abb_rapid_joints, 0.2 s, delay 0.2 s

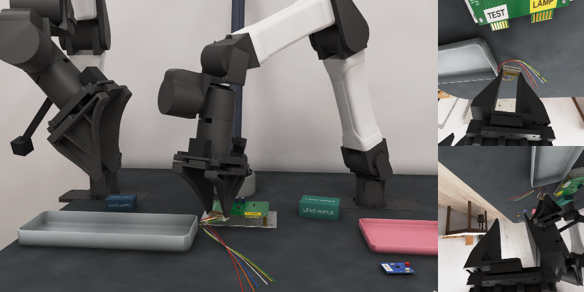R joints 11 13 86 67 49 -70, 409 -149 157, 5 67 -74, -100 6 -2, 50. L joints 51 21 92 54 97 28, 298 3 62, 23 -10 -97, 38 92 0, 31. Camera 981 98 310, -97 -13 -20, -13 99 -1
T_ROB_R: MoveAbsJ [11.3,13.0,85.7,67.3,49.5,-70.4], vmax, fine, tool0;
T_ROB_R: g_MoveTo 50.3;
T_ROB_L: MoveAbsJ [51.2,21.1,92.1,54.0,96.7,27.9], vmax, fine, tool0;
T_ROB_L: g_MoveTo 31.2;

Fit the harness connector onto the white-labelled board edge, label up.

T_ROB_L: MoveAbsJ [55.1,19.4,94.9,55.9,100.5,46.3], vmax, fine, tool0;
T_ROB_L: g_MoveTo 21.2;
